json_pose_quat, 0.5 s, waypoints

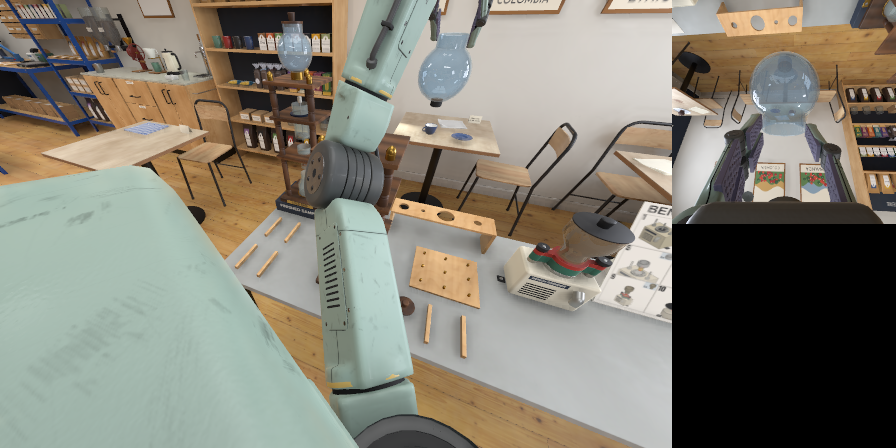R 735 315 608, 70 25 -67, -36 93 -2, 54. Base. Head 48 42. Camera 213 62 614, 50 55 -67, 74 -67 0
{"arm": {"position": [0.735, 0.315, 0.608], "rotation": [0.402, -0.169, 0.897, 0.065], "gripper": 0.054}, "base": [0.000, 0.000, 0.000], "head": [0.833, 0.730]}

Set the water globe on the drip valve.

{"arm": {"position": [0.600, 0.347, 0.601], "rotation": [0.376, -0.201, 0.901, 0.084], "gripper": 0.048}, "head": [0.830, 0.730]}
